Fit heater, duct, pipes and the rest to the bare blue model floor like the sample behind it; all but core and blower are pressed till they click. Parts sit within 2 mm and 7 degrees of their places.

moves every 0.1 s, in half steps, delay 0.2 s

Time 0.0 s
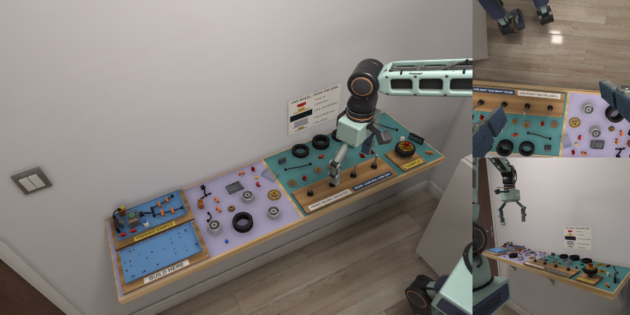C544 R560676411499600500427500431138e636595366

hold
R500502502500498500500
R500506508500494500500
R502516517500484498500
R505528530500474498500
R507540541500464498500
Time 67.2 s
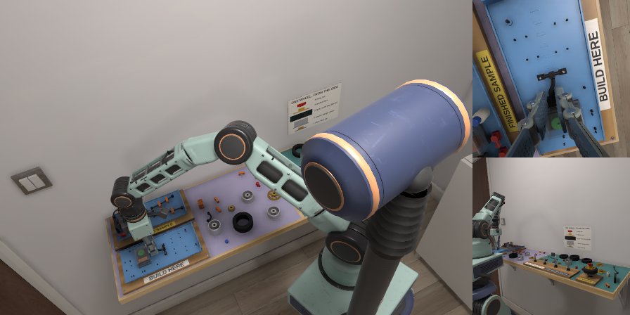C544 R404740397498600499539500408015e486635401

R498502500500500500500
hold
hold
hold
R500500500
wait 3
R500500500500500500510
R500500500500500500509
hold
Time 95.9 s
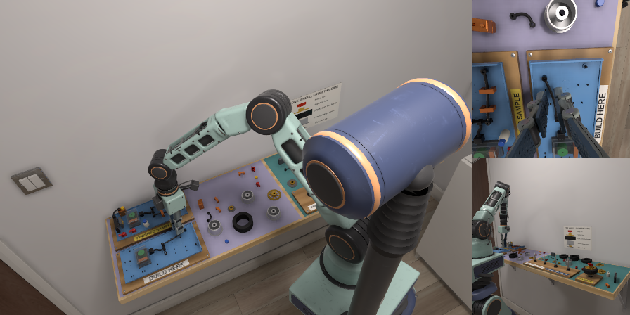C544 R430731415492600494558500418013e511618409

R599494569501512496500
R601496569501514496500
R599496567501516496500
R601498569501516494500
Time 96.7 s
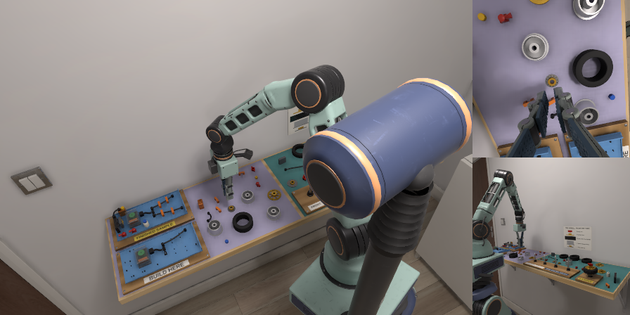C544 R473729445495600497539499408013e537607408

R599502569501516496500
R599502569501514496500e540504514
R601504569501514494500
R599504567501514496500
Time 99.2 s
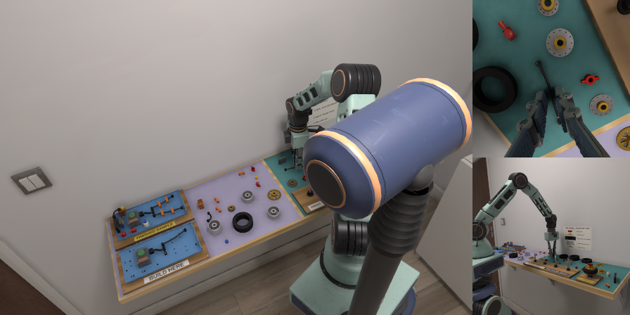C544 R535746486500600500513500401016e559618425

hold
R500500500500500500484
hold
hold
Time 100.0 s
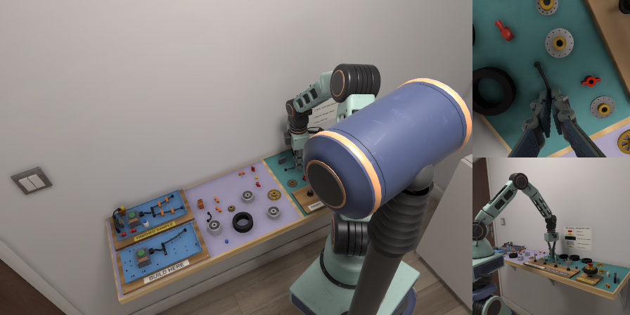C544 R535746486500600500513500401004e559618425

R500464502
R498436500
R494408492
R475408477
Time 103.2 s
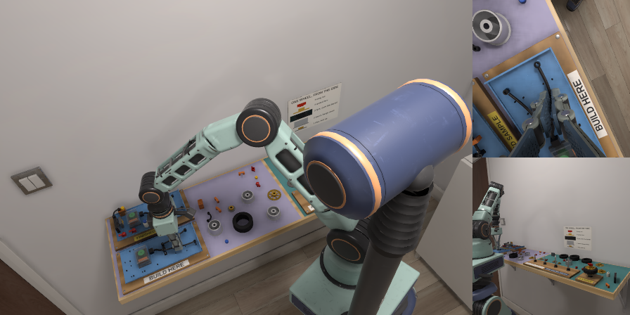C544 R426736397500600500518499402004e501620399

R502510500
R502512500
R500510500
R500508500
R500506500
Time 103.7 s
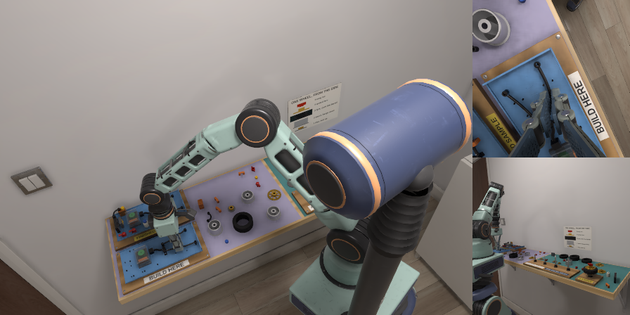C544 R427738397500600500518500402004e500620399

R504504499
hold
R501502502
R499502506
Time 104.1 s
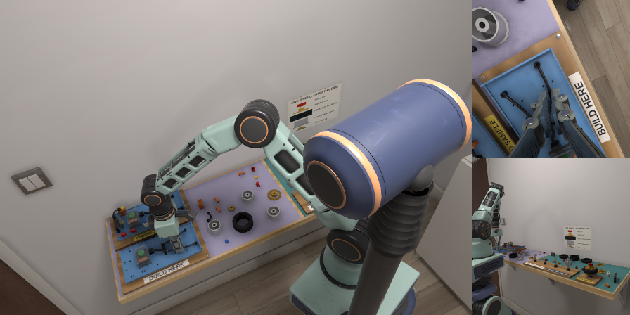C544 R427739397500600500518500402004e500620399

R496502501
R497502497502500500500
R500502498
R502504499
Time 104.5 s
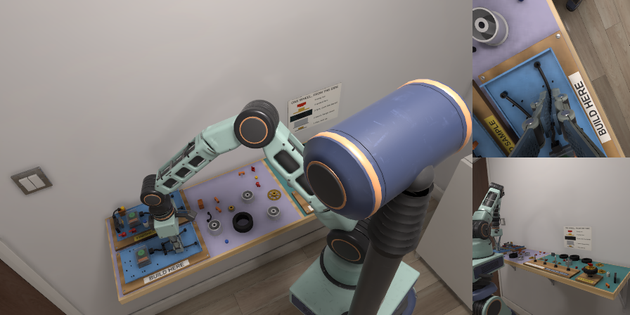C544 R426739397501600499518499402004e499621399

R502506500
R500508502
R500508500
hold
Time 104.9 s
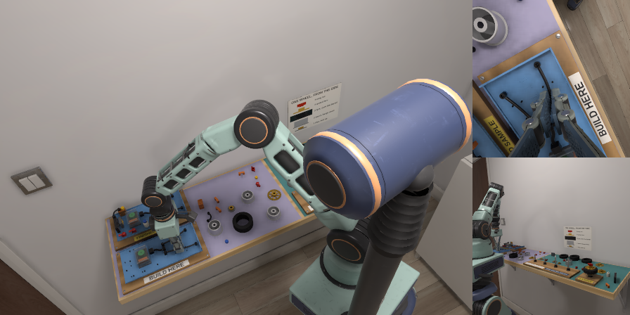C544 R427740397500600500518500402004e500621399

hold
R502518500499500498500
R502528500
R502536500499500496500
R504544499
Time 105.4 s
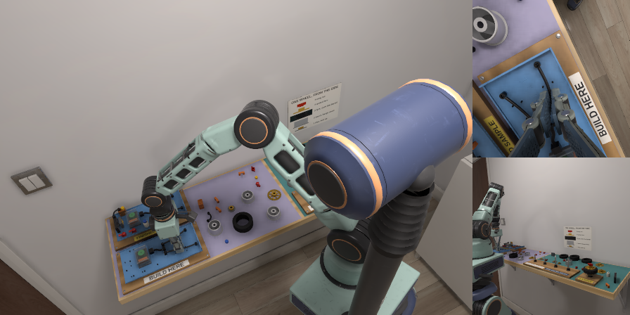C544 R426740397500600500518500402004e499621399

R504542499
R504536499
R504524501
R502512500500500500500
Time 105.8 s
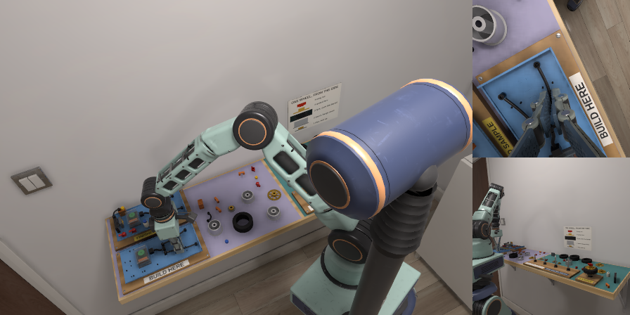C544 R426741397501600500518500402004e498622399

R502506500
R502500500
hold
hold
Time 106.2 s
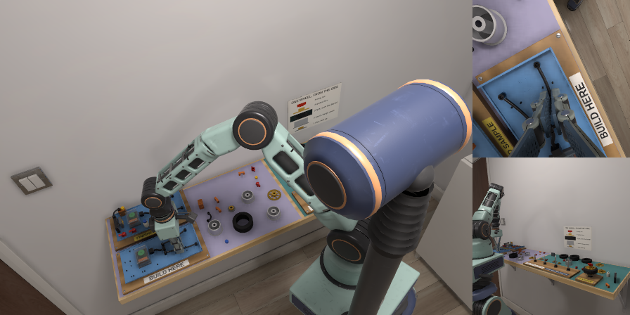C544 R426741397501600500518500402003e499622399

R502500500500500500510
R502500500500500500506
hold
hold
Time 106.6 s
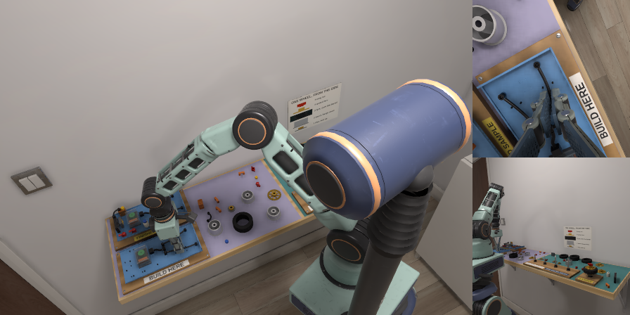C544 R427741397501600500518500402012e499621399

R498486501
R500464502
R512452526500496500500
R532454565500488500500
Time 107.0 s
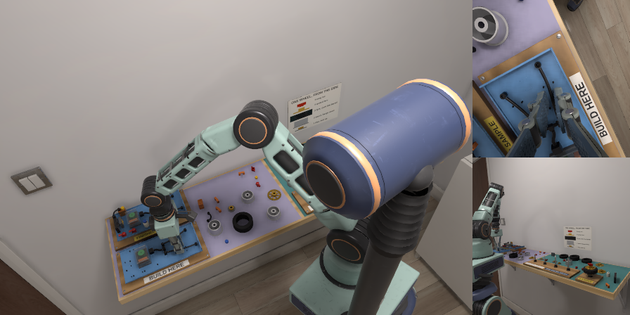C544 R427738397500600500518500402012e500620398

R547468596500480500500
R552480607498474500500
R552492607498472500500e548500550
R553496613500470500500e547504552
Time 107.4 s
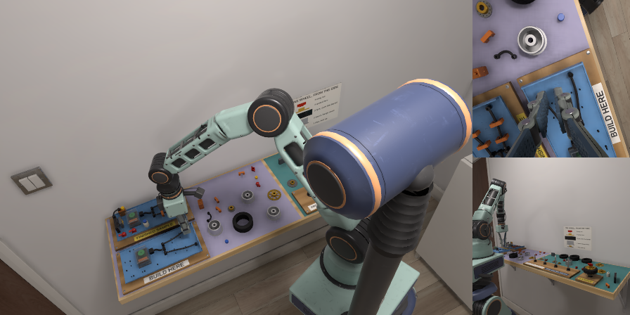C544 R435730415500600500531500405012e511616404

R553502612500472500500
R552508607500474500500
R545516589500480500500
R532520565502488500500
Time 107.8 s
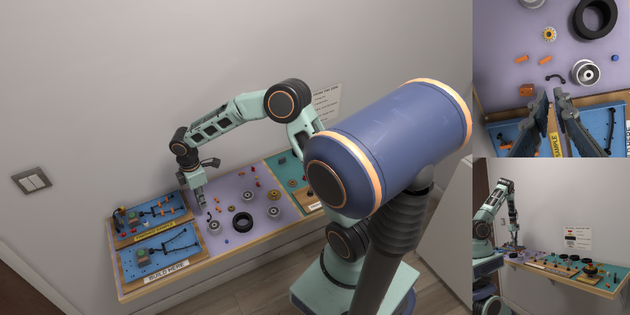C544 R447730439500600499550499414012e520618415

R517518539502494500500
R506508516
hold
hold
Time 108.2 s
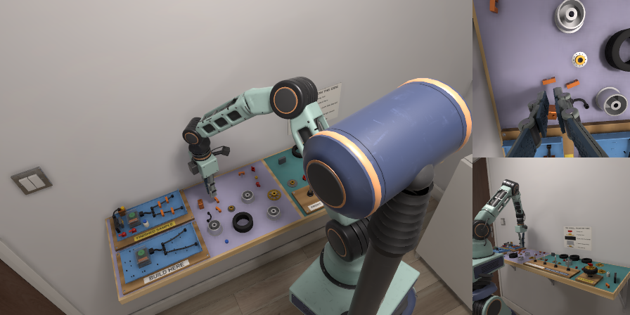C544 R452733449500600499555500417012e523620420

hold
R504512501500500498524
R507522504
R507526504500502500500
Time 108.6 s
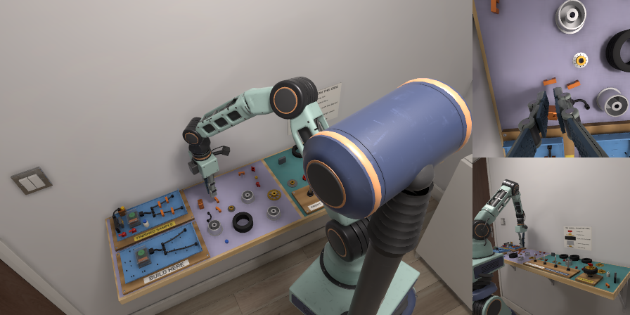C544 R452734449500600500555500417013e522620420

R507526506
R507526506
R505526503500502500500
R504526501
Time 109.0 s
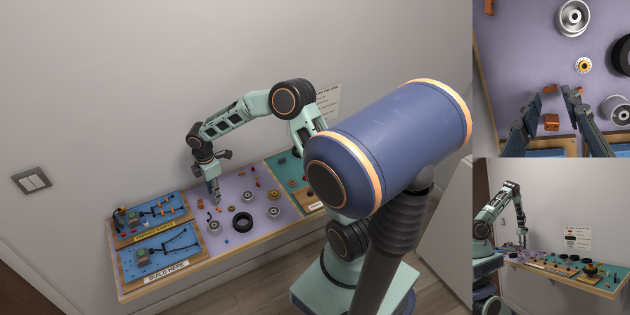C544 R454740450500600500555500416036e522622422

R502526500
R500516500
hold
R500500500
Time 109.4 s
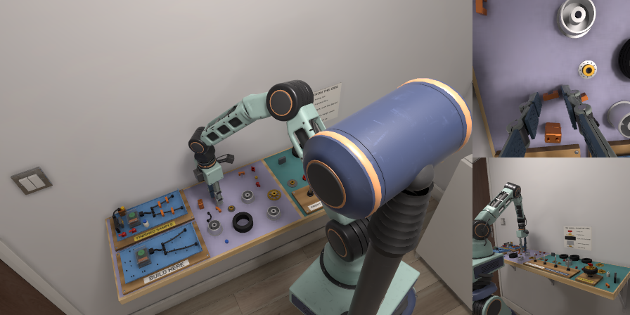C544 R454745450500600500554500416036e521624423

hold
R500500500500500500476
hold
hold
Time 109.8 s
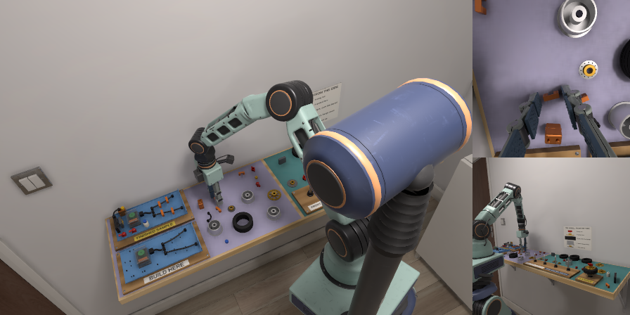C544 R454745450500600500554500416034e521624423

hold
hold
hold
R500496500
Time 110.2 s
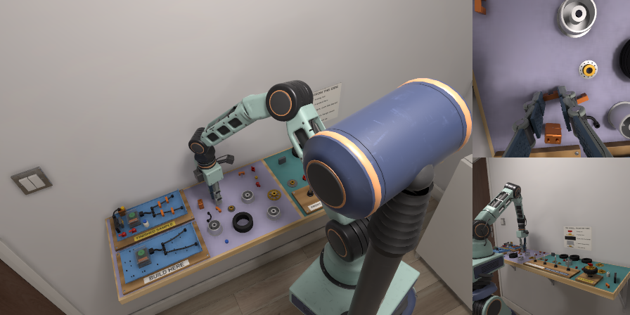C544 R454745450500600500554500416024e521624423

R500476500
R500452500
R498422500
R494408490
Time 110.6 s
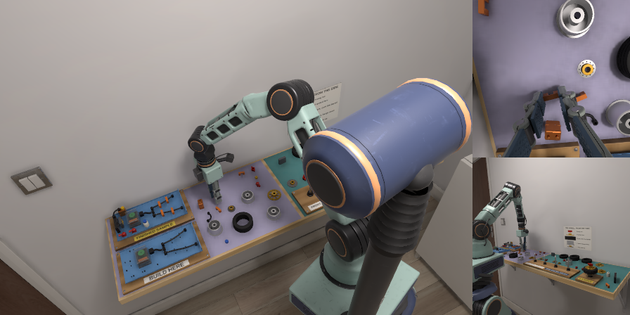C544 R454739450500600500554500416024e522622421

R473428457500502500500
R453466421500506500500
R441494402500508498500
R440504399500510498500e459502474
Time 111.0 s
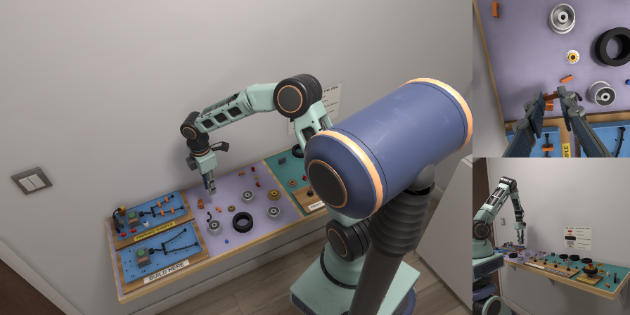C544 R449725441500600500552500415024e522615414

R439510401498510500500
R441514404498510501500
R439516401500510502500
R441520402500510500500
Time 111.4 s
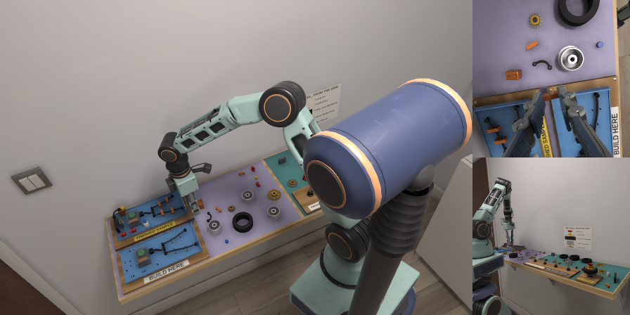C544 R436727420501600500546500411024e513616408

R447522411500508500500
R454524425500506502500
R469526447500504502500
R481524469
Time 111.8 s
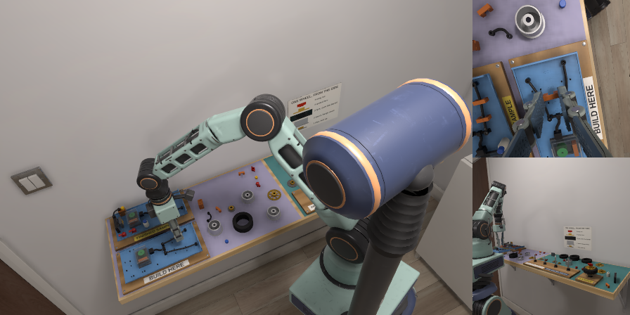C544 R424731400501600500540500408024e502620401

R493516488
R499504498
R500500500
R500500500
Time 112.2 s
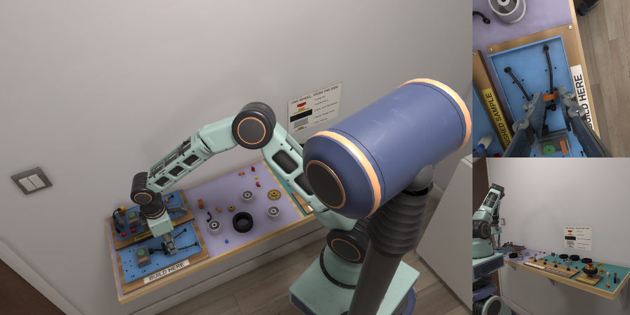C544 R422735396500600500539500408024e498622400

hold
hold
R500504500
R502510500500502500500
R502512499
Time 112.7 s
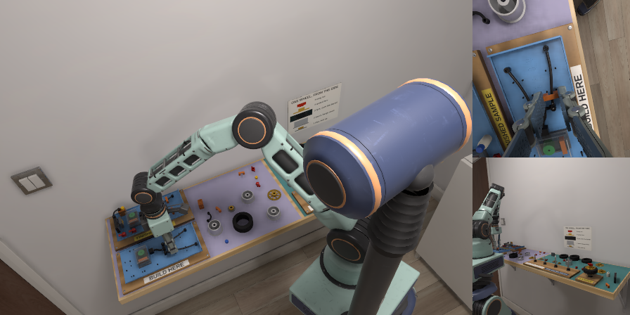C544 R422735396500600500539500408024e498622400

R500510500
R500508500
R500508500
R500508500
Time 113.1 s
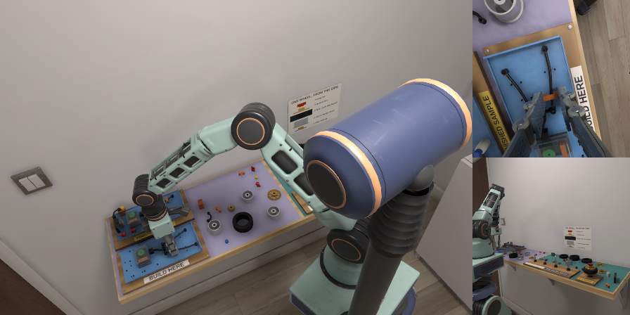C544 R422737396500600500539500408024e498623400

R500508500
R502504500
R504502499
R501500502
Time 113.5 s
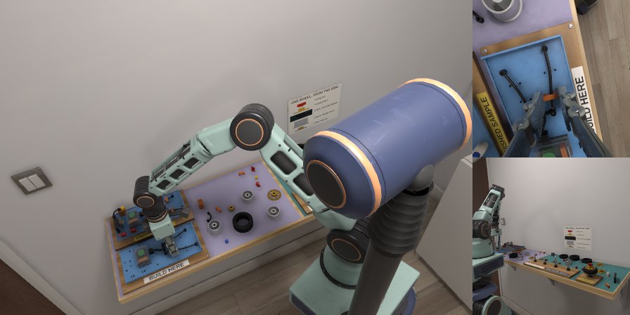C544 R422739396500600500539500408024e497624400

R499500506
R498500501
R497500497
R500504498
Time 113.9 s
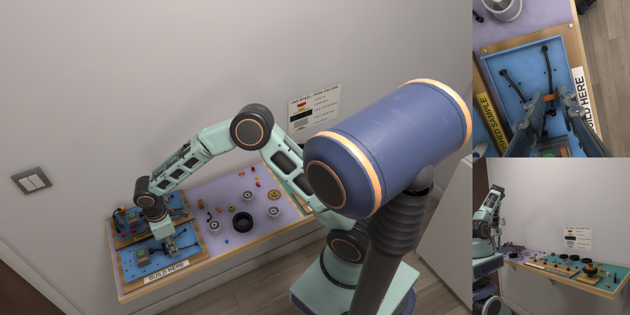C544 R422739396501600500539499408024e497624400

R504508499
R502512500
R502518500
hold
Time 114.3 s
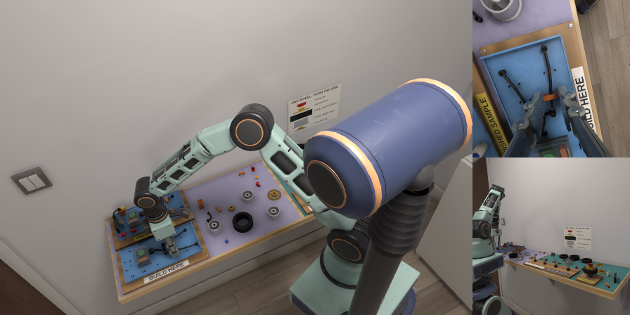C544 R422739396500600500538500408024e497624400

R502516500
R502512500
R500508500
R500506500
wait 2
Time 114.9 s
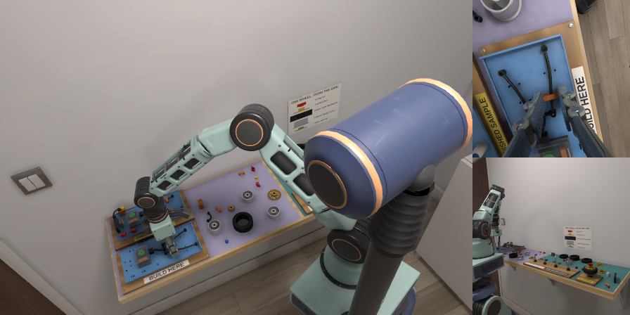C544 R422739396500600500538500408024e497624400

R500500500
hold
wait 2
R500500500500500500510
R500500500500500500509
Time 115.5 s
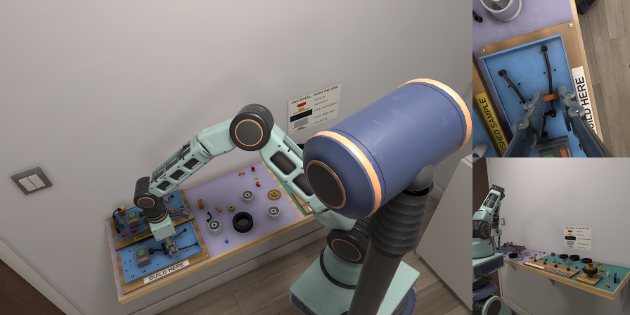C544 R422739396500600500539500408024e497624400

hold
hold
R500494500
R500476500
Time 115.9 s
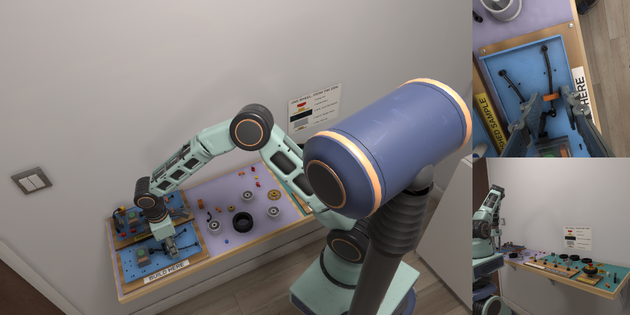C544 R422739396500600500538500408033e497624400

R511460513500496500500
R535458543500490500500
R557466573500484500500
R568478586498480500500
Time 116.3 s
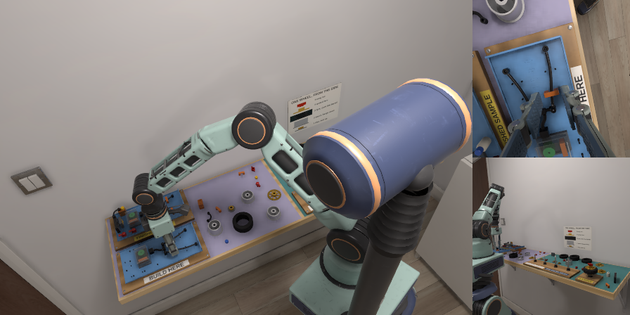C544 R423734398500600500541500409033e502620401

R570488587498476500500
R571496589500474498500
R571500589500474498500
R567506588500476500500
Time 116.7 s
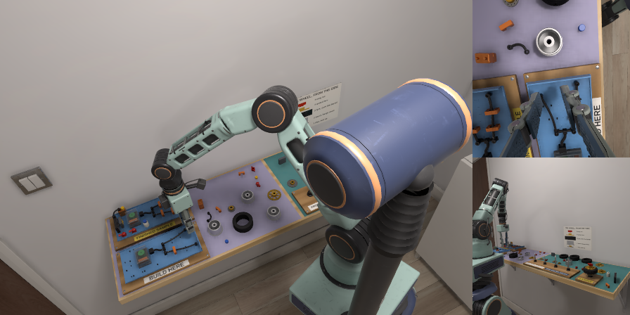C544 R438729416500600500555500416033e515615407

R559514578500482500500
R544518556500488498500
R526518531
R511510513
